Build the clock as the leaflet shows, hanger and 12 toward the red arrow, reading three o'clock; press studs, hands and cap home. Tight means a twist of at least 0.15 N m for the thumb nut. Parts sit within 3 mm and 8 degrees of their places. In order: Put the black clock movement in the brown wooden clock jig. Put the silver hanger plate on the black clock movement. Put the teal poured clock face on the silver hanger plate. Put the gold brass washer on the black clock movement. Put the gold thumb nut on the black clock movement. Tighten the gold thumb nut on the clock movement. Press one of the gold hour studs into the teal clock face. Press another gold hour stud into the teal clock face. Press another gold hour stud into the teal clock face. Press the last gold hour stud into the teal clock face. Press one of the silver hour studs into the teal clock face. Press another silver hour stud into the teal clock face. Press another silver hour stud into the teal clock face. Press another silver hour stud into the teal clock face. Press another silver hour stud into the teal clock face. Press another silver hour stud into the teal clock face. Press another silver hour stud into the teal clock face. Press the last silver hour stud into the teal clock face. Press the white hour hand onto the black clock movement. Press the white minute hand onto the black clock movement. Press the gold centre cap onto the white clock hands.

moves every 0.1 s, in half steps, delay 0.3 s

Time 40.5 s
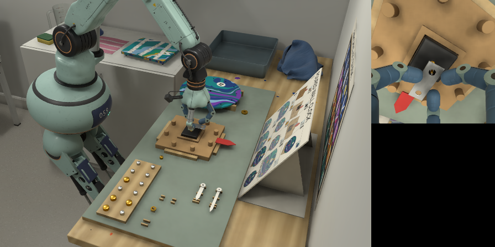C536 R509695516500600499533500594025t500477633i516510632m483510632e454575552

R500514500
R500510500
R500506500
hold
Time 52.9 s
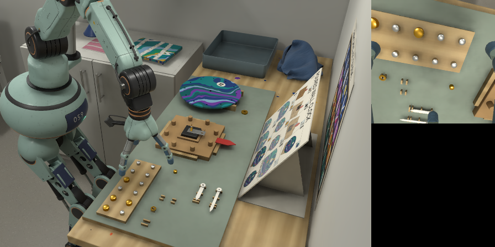C536 R470686463500600500563500577142t500418647i570541647m429541646e424582524

R506448500m510494500
R516436507500502497500t500509500i492495499m510494500
R541450526500508492500t500506500i491495500m510494500
R569470544500514486500t500505500i491495500m510494500
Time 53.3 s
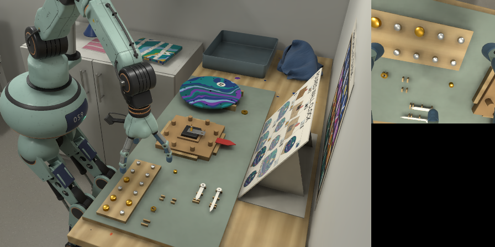C536 R470682463500600500563500577128t500428647i562536647m438536647e423580526

R581490554500516483500t500505500i490494500m510494500
R583502558501518482500t500506500i491495500m510494500
R580510561503518480500t500507500i491495500m510494500
R577512564503518480500t500508500i490494500m510494500
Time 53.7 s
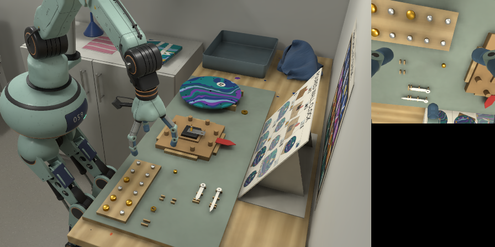C536 R481672470508600499569496573106t500436647i553530647m449529647e424576531

R575512564504518482500t500509500i490494500m510494500
R572512567507520482500t500509500i490494500m511494500
R569514570507520482500t500509500i490494500m511494500
R566514573507522482500t500511500i489494500m511494500
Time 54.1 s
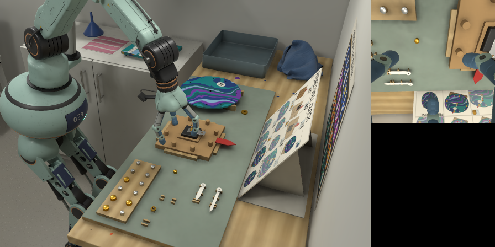C536 R497674482520598498576486564087t500443647i543525647m459523647e427576536

R563514575510522481500t500512500i489494500m511494500
R561514578510522481500t500512500i489494500m510494500
R556514583511524483500t500513500i495497500m505497500
R554512583512526481500t500513500i495497500m504498500
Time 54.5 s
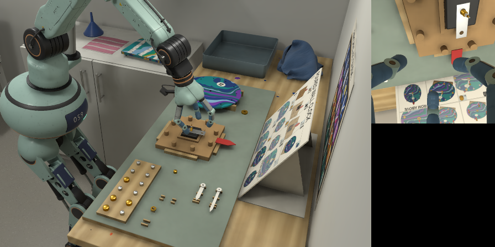C536 R515677499533594498583471548057t500457647i530517647m473516647e431576543

R549512584514526483500i498499499
R547512590517528483500t500510496i484491493m514492493
R541512593517528483500t500504500i497498500m501500500
R535512596517530483500t500511496i488493495m512493494
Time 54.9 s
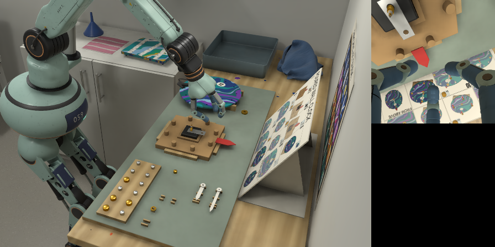C536 R526680515544590498585459531037t500470647i523513647m480512647e434576548

R530510596517532483500t500500502i505503503m494503503
R526510600520534483500m495503502
R518508599522534483500i507504503
R511508597521534484500
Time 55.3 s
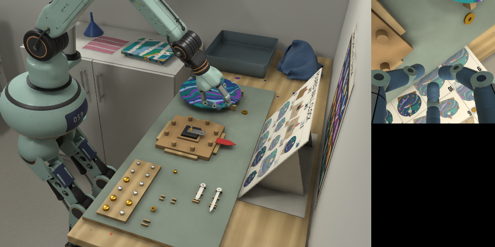C536 R537683537556583497583445503015t500482645i513507644m488507644e437576558

R503506595521534484500t500499500
R496504593521536484500
R487502588521536484500
R479504585521536484500
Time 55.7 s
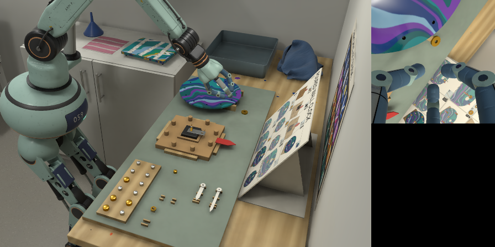C536 R540685558564576493572437473027t500479647i518511647m482511646e439575567

R470504580520536483500
R462502574520536483500
R454500567518534481500
R449498564518534481500
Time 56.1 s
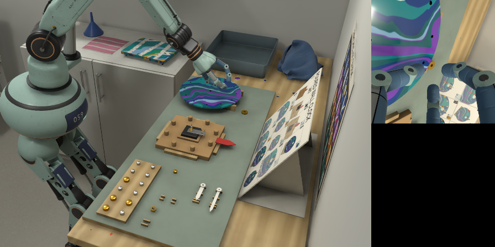C536 R537685577570570486553435445027t500478647i519511647m481511647e438574578

R441496557517536480500
R433494552515536479500
R426494545515534476500
R423494539514532474500
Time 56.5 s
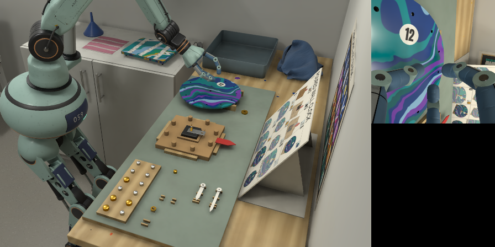C536 R527685591575562475527439426027t500478647i519511647m481511647e436573588

R420496534512532470500
R421504527509528470500
R430526521508522472500
R445550516504516476500
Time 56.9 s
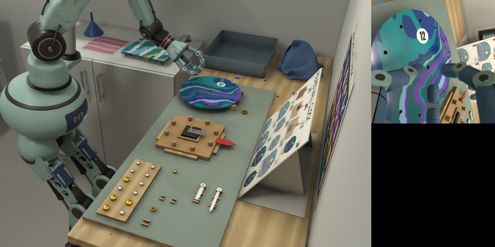C536 R512683600577553464499444417027t500478647i519511647m481511647e433573596

R470568508503510486500
R489574500
R496560496
R496540499
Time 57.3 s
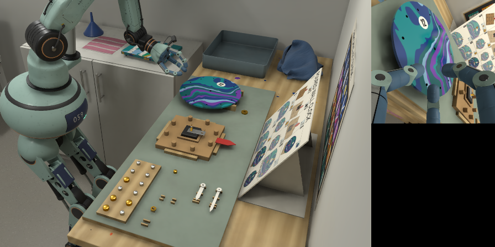C536 R496690604580538453473453416027t500478647i519511647m481511647e437585614

R497520500
hold
hold
hold
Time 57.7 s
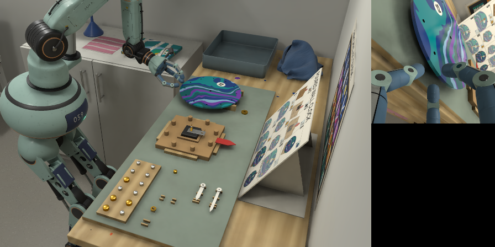C536 R495701604579537452471453416027t500478647i519511647m481511647e442593618

R506500497
R513502493
R518504490
R521506487
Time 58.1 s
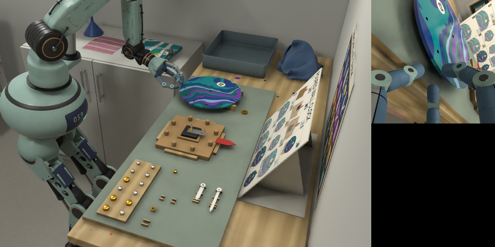C536 R496702604579537452471453416027t500478647i519511647m481511647e442593617

R524502487
R524500487
R520500488
R514500491
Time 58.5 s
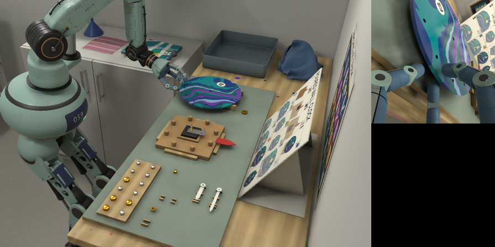C536 R499703601579537452471453416027t500478647i519511647m481511647e444594615

R507500496
hold
hold
Rt500505500i496497500m504497500
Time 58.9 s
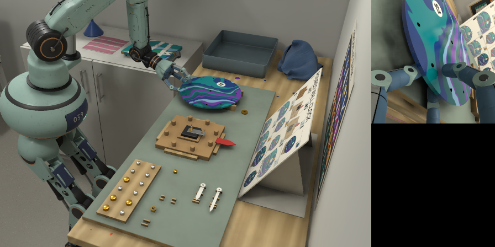C536 R503702599579537452471453416027t500478647i519511647m481511647e446594612

hold
Rt500505500i496497500m504497500
Rt500505500i495498500m505497500
Rt500505500i495498500
Rt500505500i495498500m505498500
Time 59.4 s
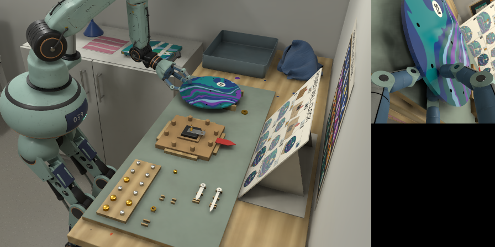C536 R503702599579537452471453416020t500482647i516509647m484509647e446594612

Rt500505500i500500499m505497500
Rt500506500m505497500
Rt500502500m505497500
Rt500500499m505497499
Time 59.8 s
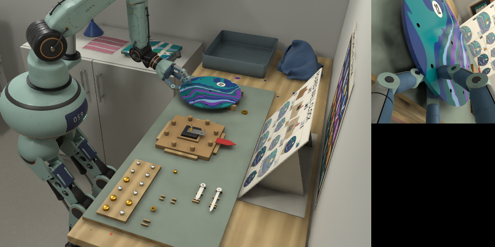C536 R503702599579537452471453416012t500487647i513508648m489506647e446594612

Rt500509495i489493495m510495494
Rt500525485i472483480m527485477
Rt500535473i460477461m537479457
Ri460476460m537479458
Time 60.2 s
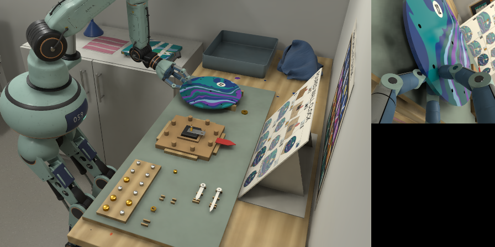C536 R503703599579537452471453416008t500489647i515509647m493503647e446594612

R500500500t500534471i458474454m538478452
Rt500533472
Rm538478453
hold
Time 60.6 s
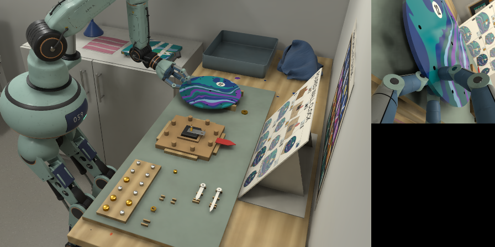C536 R503702599580536452471453417001t500494645i512508646m496503645e446594613

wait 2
R500498500500500497500
R500494500496500490500
R499490501494500489500t500532473
R499488501494500489500i459475455
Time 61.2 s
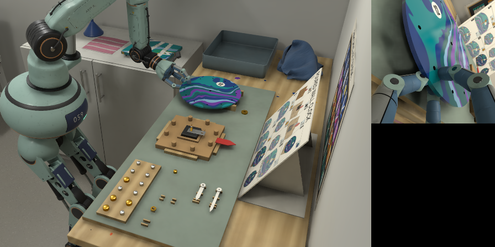C536 R503702599580535452470453417001t500494645i512508646m496503645e446595613

R499488501494500489500
R500488500493500487500t500531475i461477459m537479457
R500488500491502486500t500526480i466479467m532481466
R500486500491502486500t500526481i467480471m531482469
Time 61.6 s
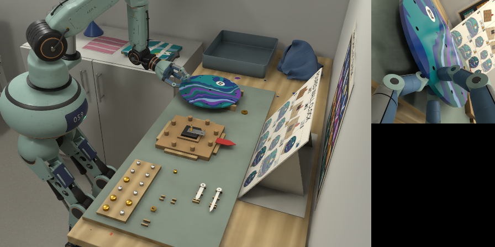C536 R503700599583525450466452419000t500495644i511507645m496503645e447599616

R499476499488500480500t500529477i464478464m534480462
R499466499485498475500t500532474i461477459m537479457
R499462501486500478500t500533472i459476455m538478454
R499464501488500483500i459477455
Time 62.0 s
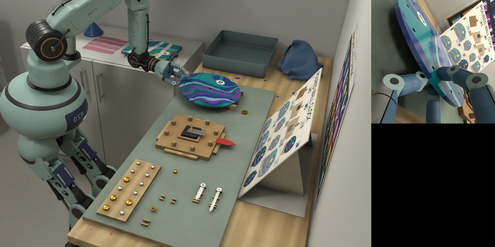C536 R503696599584513448460450423000t500494645i511507646m496503645e448603618

R500476500493500487500
hold
hold
hold
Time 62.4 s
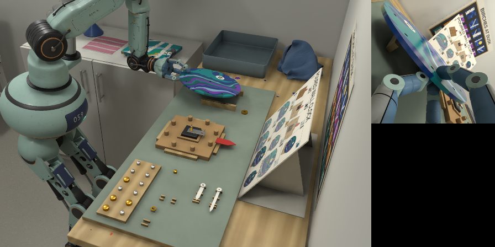C536 R503688599586496448454450427000t500495644i512506646m496503645e449605619

R501492499499502499500
R503486494499504499500
R503484489500508497500
R503484486500512497500
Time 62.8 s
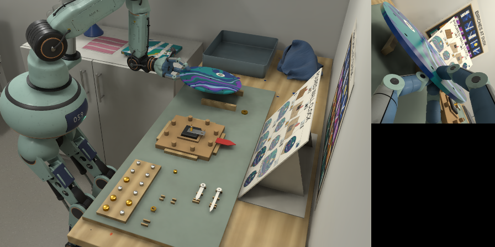C536 R503688599585495448453450427000t500495644i512506646m496503645e449605618

R504484479499518499500
R504486473500522500500
R504490470500526500500
R504496470499526499500
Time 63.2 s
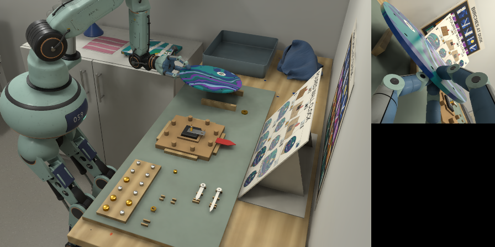C536 R504684596581495442447450431000t500495644i512506646m496503645e448602617

R505500469499526499500
R507500467499528499500
R505498466499528499500
R507498465500526497500
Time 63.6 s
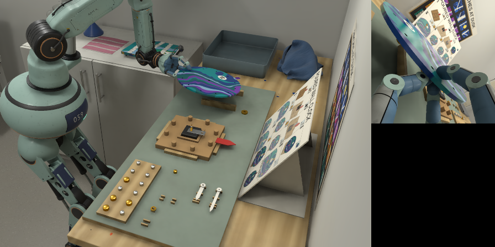C536 R505683589569495428436450442000t500495644i512506646m496503645e450602615

R507500465499526499500
R508500463499526499500
R509500462499526499500
R511498460500526500500
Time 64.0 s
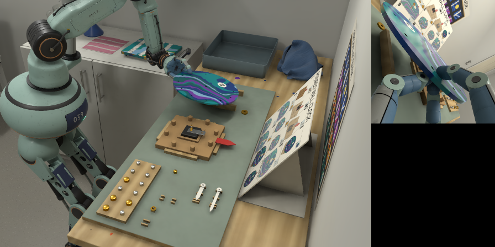C536 R506683581553495415425451456000t500495644i512506646m496503645e452605612

R511498460500526500500
R511500457499526499500
R511500457497526500500
R512500456497526500500
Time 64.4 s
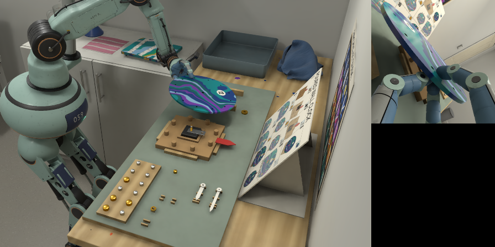C536 R507683573537495407418450470000t500495644i512506646m496503645e455607609

R511500455499526499500
R512498453499526499500
R512498450500526500500
R512500450499526501500
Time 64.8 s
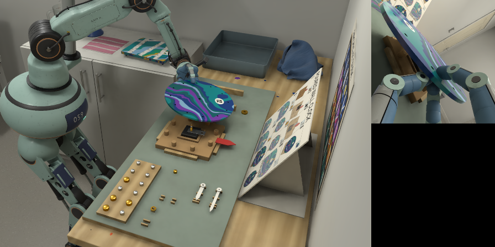C536 R509683563515495401414450490000t500495644i512506646m496503645e460613602

R511500449497526500500
R511500449497524500500
R511498455499520499500
R509498462499518499500
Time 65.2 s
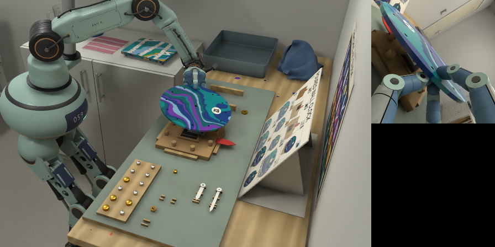C536 R511683552494495400414450508000t500495644i512506646m496503645e464619594

R505500472499514501500
R503500480499508501500
hold
R501498499497500500500
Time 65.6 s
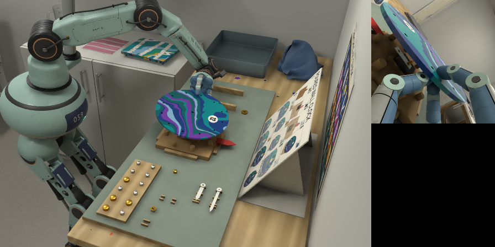C536 R513683542478495402416451521000t500495644i512506646m496503645e467625588

hold
R500500500
R500502500499500499500
R499510501501500490500
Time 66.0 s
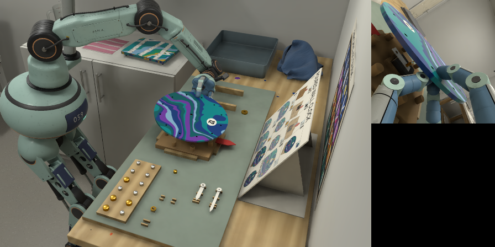C536 R513683541476495403416450523000t500495644i512506646m496503645e467626588

R499518501504498482500
R499522501505498477500
R500522503505498480500
R500516503503500489500
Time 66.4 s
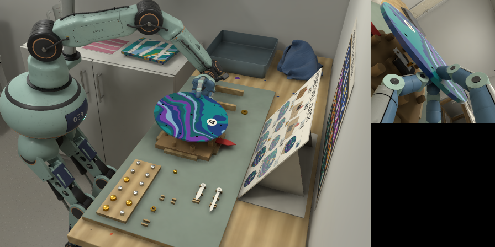C536 R513684541476496403415453523000t500495644i512506646m496503645e467626588

R500512500
R499510499499500499500
R500510500
R500510500
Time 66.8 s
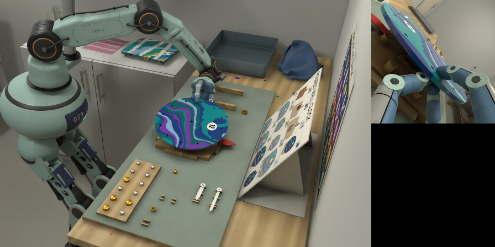C536 R513689541477504403409464520000t500495644i512506646m496503645e467626588

R500508500
R500510500
R499512501501500501500
R499514501506498503500
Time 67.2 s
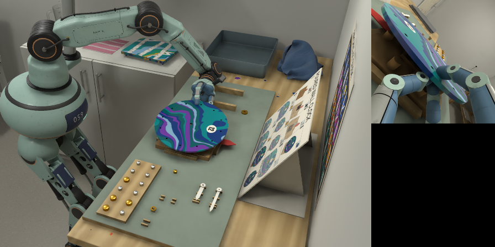C536 R513691541477504403409465520000t500495644i512506646m496503645e467628588

R500512500509498503500
R501512501513498504500
R501512501516498504500
R499510501520498505500
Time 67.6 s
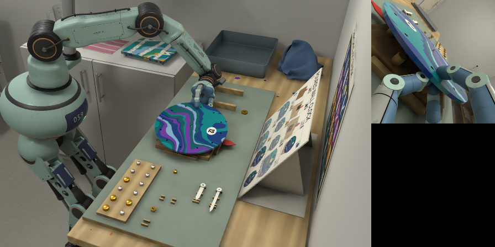C536 R513694541478507403409463518000t500495644i512506646m496503645e467628588

R500510503523498505500
R500508503523500505500
R501508501521500504500i460477456
R501508501520500503500
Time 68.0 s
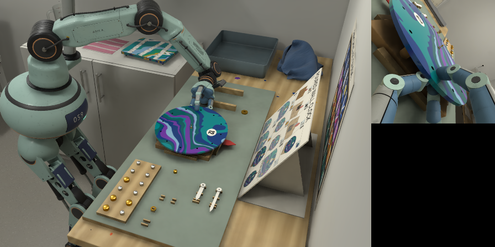C536 R513697541478518404410458512000t500495644i511506645m496503645e466623587

R500506500517500503500
R500504500513500501500
Rm538478453
hold
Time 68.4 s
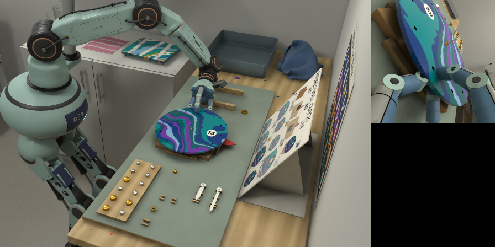C536 R513699542478530407412454506000t500494644i512507645m496502645e466619586

hold
Rt500519487i475486482m523487480
Rt500499500i499500500m501500500
R501502499t500498500i501501500m498501500
Rt500496500i503502500m497502500
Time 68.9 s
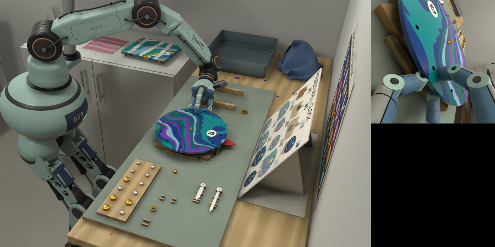C536 R513699542477532408412452505000t500494645i512507645m496502645e466619586

Rt500490500i508504500m490506500
Rt500487500i510505500m488507500
Rt500487501i507504501m487508501
Rt500494501i500500501m493505501
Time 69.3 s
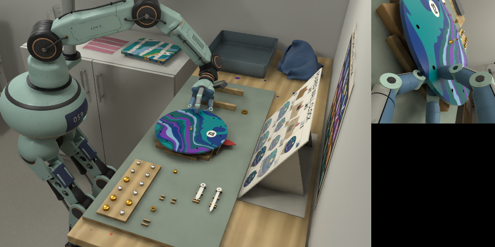C536 R513700542478534409412453504010t500489645i516509645m491504645e465618586

R501500504t500499501i496498501m498502501
R503500514t500502501
R505500524m501499500
R508500535t500501500m501499500
